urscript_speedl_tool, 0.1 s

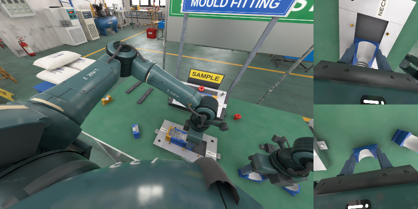R 365 462 86, 0 100 0, 96 0 -27, 56. L 150 445 214, 0 100 0, -41 0 -91, 55. Base. Head 24 46. Camera 496, 0 72 70, 100 0 0

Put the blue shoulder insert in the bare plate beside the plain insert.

speedl(in_tool([0.000, 0.000, 0.000, 0.00, 0.00, 0.00]), a=5) # right
rq_move(151) # right
speedl(in_tool([0.000, -0.004, 0.011, -0.01, 0.03, -0.01]), a=5) # left
rq_move(101) # left
set_base([0.000, 0.000, 0.00])
set_head([0.00, 0.00])
